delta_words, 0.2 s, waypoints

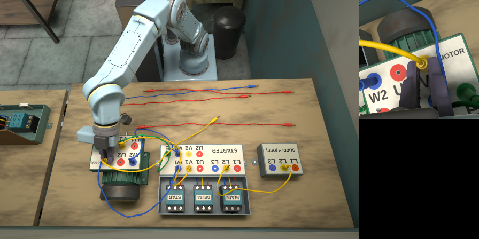R -227 603 143, -12 75 -65, -99 -1 17, 10. Base. Camera 779, -4 92 40, 100 4 0

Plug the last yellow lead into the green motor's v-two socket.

R right 1 up 1 near 1 tipnear 1 open 7 B500500500
